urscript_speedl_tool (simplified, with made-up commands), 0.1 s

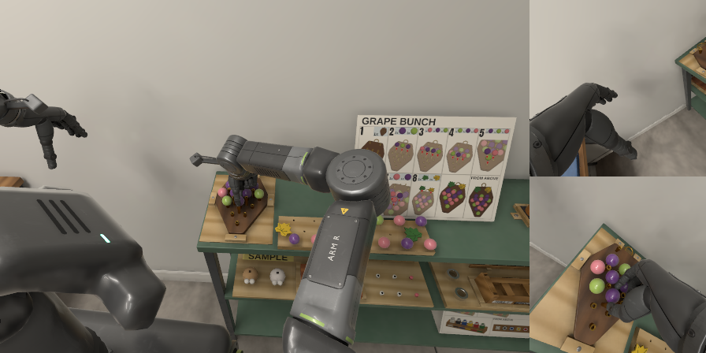R -91 653 586, -2 97 -24, 6 24 97, 16, tips 15 25 125, 15 69 126, 7 44 66, -10 42 59, -22 40 54. L -479 425 549, 0 100 0, -11 0 -99, 96, tips 15 12 123, 21 -106 124, 4 -106 125, -13 -107 122, -28 -104 102. Base. Camera 714, -2 70 72, 100 2 0

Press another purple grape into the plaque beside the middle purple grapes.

right: speedl(in_tool([0.000, 0.000, 0.000, 0.00, 0.00, 0.00]), a=5)
right: rq_move(199)
right: set_thumb([-0.001, -0.025, 0.000])
right: set_index([0.000, 0.017, -0.001])
right: set_middle([0.000, 0.000, 0.015])
right: set_ring([0.000, 0.000, 0.000])
right: set_little([-0.002, 0.000, 0.011])
left: speedl(in_tool([0.000, 0.000, 0.000, 0.00, 0.00, 0.00]), a=5)
left: rq_move(0)
left: set_thumb([0.000, 0.000, 0.000])
left: set_index([0.000, 0.000, 0.000])
left: set_middle([0.000, 0.000, 0.000])
left: set_ring([0.000, 0.000, 0.000])
left: set_little([0.000, 0.000, 0.000])
set_base([0.000, 0.000, 0.00])
